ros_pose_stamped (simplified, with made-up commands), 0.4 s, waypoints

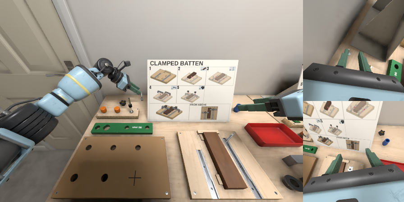R 472 -341 188, 67 26 -70, 37 -93 1, 72. L 705 80 89, 18 -68 -71, -97 -26 0, 30. Base. Head 0 40. Camera 216 0 420, 77 0 -64, 0 -100 0
right_pose: {position: {x: 0.4724, y: -0.3406, z: 0.1876}, orientation: {x: -0.905, y: -0.174, z: -0.381, w: 0.070}}
right_gripper: {position: 0.0721}
left_pose: {position: {x: 0.7053, y: 0.0799, z: 0.0893}, orientation: {x: 0.735, y: -0.562, z: 0.301, w: 0.230}}
left_gripper: {position: 0.0302}
base: {forward: 0.0000, left: 0.0000, turn_left: 0.000}
head: {pan: 0.000, tilt: 0.699}

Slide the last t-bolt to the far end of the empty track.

right_pose: {position: {x: 0.4722, y: -0.3406, z: 0.1876}, orientation: {x: -0.905, y: -0.174, z: -0.381, w: 0.071}}
left_pose: {position: {x: 0.7156, y: 0.0767, z: 0.0752}, orientation: {x: 0.738, y: -0.558, z: 0.306, w: 0.227}}
head: {pan: -0.001, tilt: 0.698}
